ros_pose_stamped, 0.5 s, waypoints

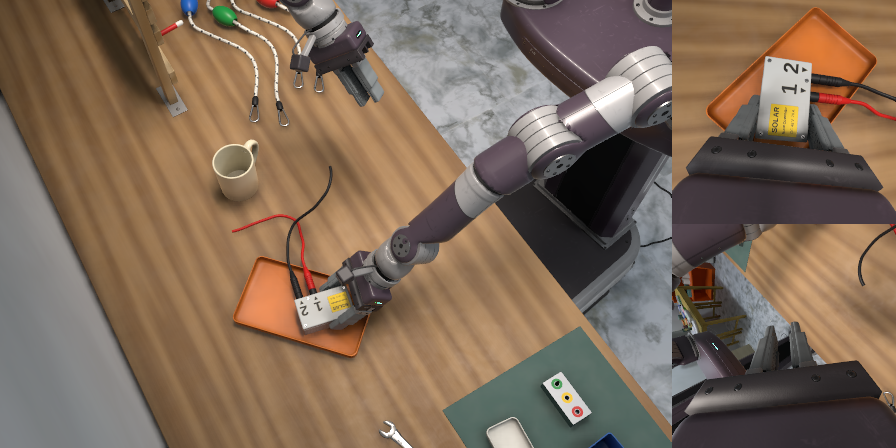R 449 -200 278, -12 63 -77, 50 -63 -60, 21. L 685 -23 26, 60 -27 -75, -41 -91 -1, 64. Camera 971 422 1350, -26 -38 -88, -77 63 -4
right_pose: {position: {x: 0.4486, y: -0.1997, z: 0.2785}, orientation: {x: -0.902, y: -0.266, z: -0.031, w: 0.340}}
right_gripper: {position: 0.0207}
left_pose: {position: {x: 0.6850, y: -0.0230, z: 0.0264}, orientation: {x: 0.915, y: -0.199, z: 0.343, w: 0.071}}
left_gripper: {position: 0.0639}

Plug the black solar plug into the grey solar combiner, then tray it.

right_pose: {position: {x: 0.4489, y: -0.1998, z: 0.2784}, orientation: {x: -0.902, y: -0.266, z: -0.031, w: 0.340}}
left_pose: {position: {x: 0.6846, y: -0.0230, z: 0.0254}, orientation: {x: 0.916, y: -0.202, z: 0.341, w: 0.063}}
left_gripper: {position: 0.0819}
